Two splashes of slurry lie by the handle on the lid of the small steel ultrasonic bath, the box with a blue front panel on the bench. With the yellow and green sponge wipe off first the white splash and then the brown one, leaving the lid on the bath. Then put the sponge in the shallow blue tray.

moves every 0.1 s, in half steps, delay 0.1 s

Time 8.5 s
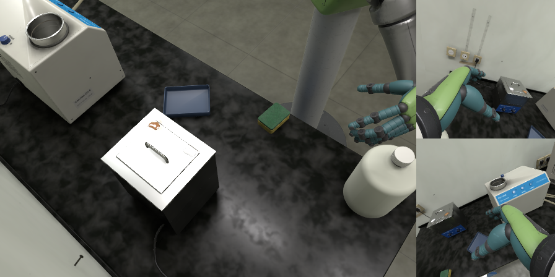C560 R454649481526559423404508473096t515488623i521606624m504606625r487607622l472604602e497688569 L562646344417551524537517591096t515512623i521394624m504394625r487393622l472396602e630706385

hold
L496506502496504500500
L490514505489510498500
L482526510481518496500
L475538518472526492500
L471548525466530491500
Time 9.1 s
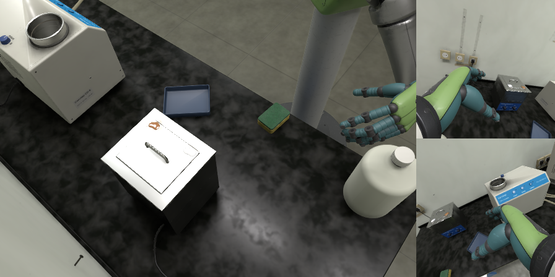C560 R454649481526559423404508473096t515488623i521606624m504606625r487607622l472604602e497688569 L559650346421555526546526585096t515512623i521394624m504394625r487393622l472396602e629707387

L472552527465532493500
L472554530465532493500
L473558533462534493500
L473560537460532492500
L473560537460532492500
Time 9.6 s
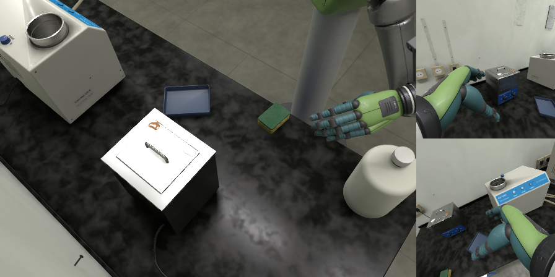C560 R454649481526559423404508473096t515488623i521606624m504606625r487607622l472604602e497688569 L552666354434570527570546554096t515512623i521394624m504394625r487393622l472396602e626714395

L473560540460532492500
L477562542460530492500
L478566545460530492500
L476566544460530492500
L475566546459528494500
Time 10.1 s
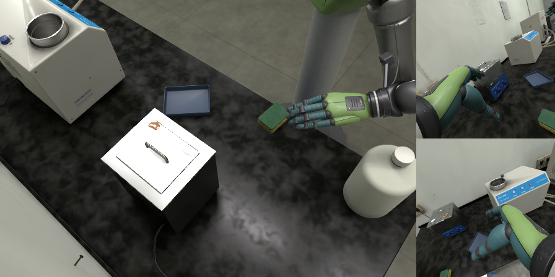C560 R454649481526559423404508473096t515488623i521606624m504606625r487607622l472604602e497687569 L546684365445582515584553512096t515512623i521394624m504394625r487393622l472396602e626719405

L475568548459528494500r500501500
L477566549459528491500t500496501i500505501m500505500r500505500l500503502
L477570549459528491500r500505500
L476568551459528491500t500496501i500505501m500505500r500505500l500503502
L475568553459526491500t500495500i500504500m500505500r500505500l500504502e542486528
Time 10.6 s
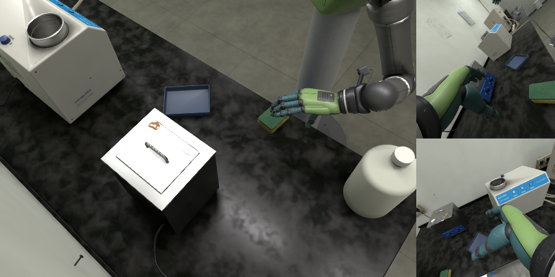C560 R454649481526559423404508473096t515488623i521606624m504606625r487607622l472604602e497687569 L539703378453588495585543469094t515508624i521399625m504398625r488398622l472398604e628721417

L475566553459526491500t500488502i500506501m500502500e545482522
L474568554459526491500t500498500i500501500m500502500r500502500l500501501e546478509
L471564555459524491500t500491501i500504501m500503500l500501500e539478500
L474564554459524491500t500503499i500499499m500501500e522488506
L477556549463522492500
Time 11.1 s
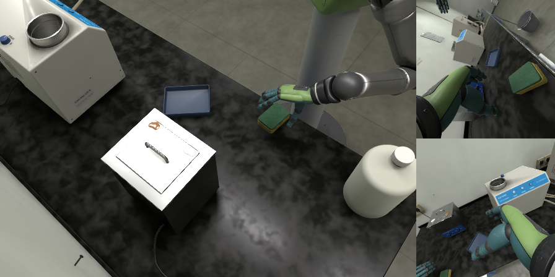C560 R454649481526559423404508473096t515488623i521606624m504606625r487607622l472604602e497687569 L532722392457585471575517437079t515499625i521405626m504403625r488402622l472404606e639717421

L482542538472516492500
L487526525484510495500
L493514512492506498500t500501500
hold
L500502500
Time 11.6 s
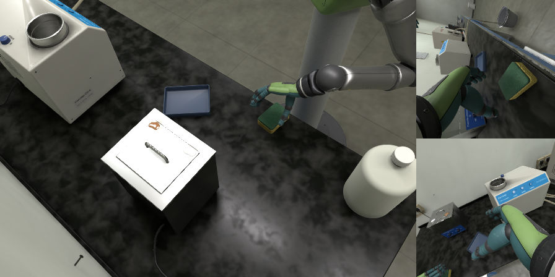C560 R454649481526559423404508473096t515488623i521606624m504606625r487607622l472604602e497687569 L529731399457581460568500427085t515503624i521403625m504403625r488402622l473406607e639717424

hold
hold
L501502503
L512514512e524486503
L522530522e546472505
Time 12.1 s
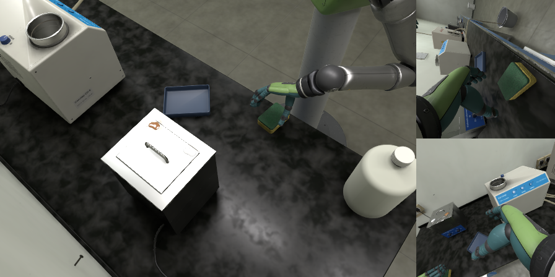C560 R454649481526559423404508473096t515488623i521606624m504606625r487607622l472604602e497688569 L529731400457581460568500427086t515504624i521403625m504403625r488402622l473406607e640717424

L527540528e550468518
L526542530e548466517
L524540526e545466504
L519536519
L515530514
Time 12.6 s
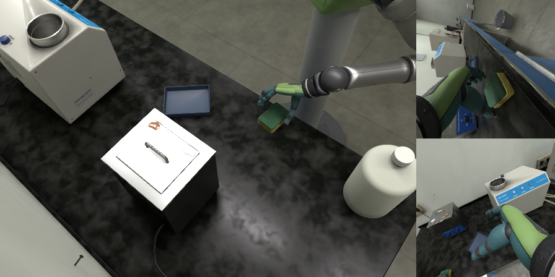C560 R454649481526559423404508473096t515488623i521606624m504606625r487607622l472604602e497688569 L536742407457581460568500426086t515504624i521403625m504403625r488402622l473406607e652709426

L513524510t500497500i500504500m500503500r500503500l500501501
L507516504t500495500i500506500m500505500r500505500
L502508501m500505500r500505500
Lt500496500i500504500m500501500
Lt500487501i500507501m500504500
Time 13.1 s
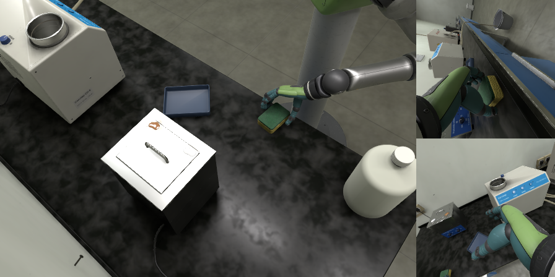C560 R454649481526559423404508473096t515488623i521606624m504606625r487607622l472604602e497688569 L538747408457581460567500426076t515499624i521409625m504407625r488407622l473407608e655706428

Lt500496500i500506500m500505500r500505500l500509501
Lt500494500i500505500m500510500r500510500
Lt500494499i500504500m500511500r500511500l500507501
Lt500498499i500505500m500505500r500505500l500503500
Lt500497500i500505500m500504500r500504500
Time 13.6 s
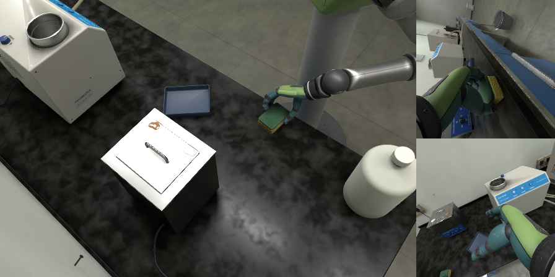C560 R454649481526559423404508473096t515488623i521606624m504606625r487607622l472604602e497688569 L538746408457581460567500426058t515490625i521416625m504417625r488418622l473416609e655706428

Lt500499500i500501500m500501500l500502500
Lt501482499i500507500m500505499r500505500l500503500
Lt502467494i500516498m500509498
Lt503458488i499522496m500513497r500503500l500503500
Lt502469491m500513498r500506500l500506500
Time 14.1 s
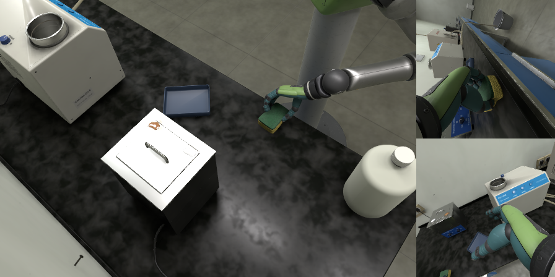C560 R454649481526559423404508473096t515488623i521606624m504606625r487607622l472604602e497688569 L538746408457581460567500426037t516476623i521424625m504422625r488423622l473420609e655706428

Lt501484496i500514498m500510499r500508500l500509500
Lt500496500i500509499m500507500r500509500l500509500
Lt500499500i500507499r500507500l500507500
Lt500499500i500506500m500505500r500506500l500505500
Lt500498500i500505500m500504500
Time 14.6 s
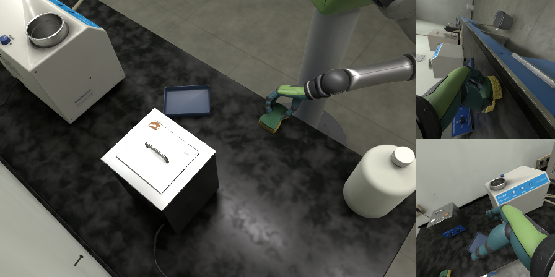C560 R454649481526559423404508473096t515488623i521606624m504606625r487607622l472604602e497688569 L538746409456581460567500426029t516473624i520428625m504430625r488432622l473432609e655706428

Lt500498500i500504500m500503500
hold
L500500500t500496499i500503499
L498492496t500496499
L492480490m500502499
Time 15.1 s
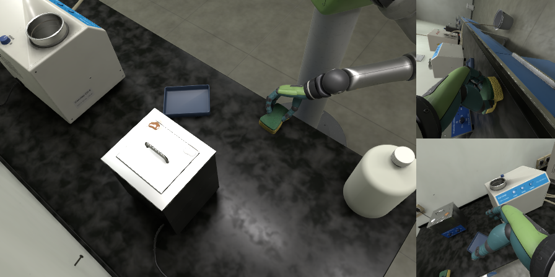C560 R454649481526559423404508473096t515488623i521606624m504606625r487607622l472604602e497688569 L538746409457581460567500426036t515480625i520428626m504430626r487434622l472434609e655706428

L483462482
L473446475501500498500m500502500
L466434468502500497500t500494500e448532447
L458428461e432536435
L454426460502498497500
